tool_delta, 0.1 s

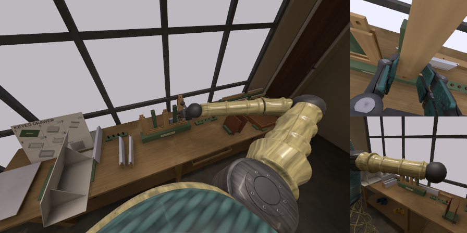R 51 597 657, -26 72 65, 94 2 35, 44. Base. Head -39 43. Camera 1671, 0 68 73, 100 0 0

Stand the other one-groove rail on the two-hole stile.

R490541546499513499490 B500500500
